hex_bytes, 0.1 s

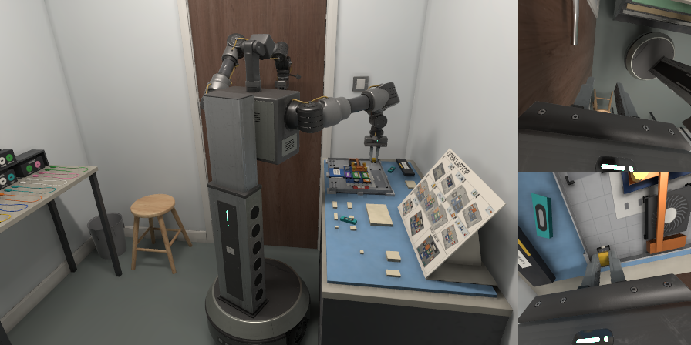R 588 662 1640, 0 100 0, -98 0 19, 17. L 124 386 1886, 0 100 1, -25 1 -97, 38. Base. Camera 1509, -2 40 92, 100 4 0

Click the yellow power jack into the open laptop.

7FE8067D27FE84E801E6A800800800800800800A89800800800
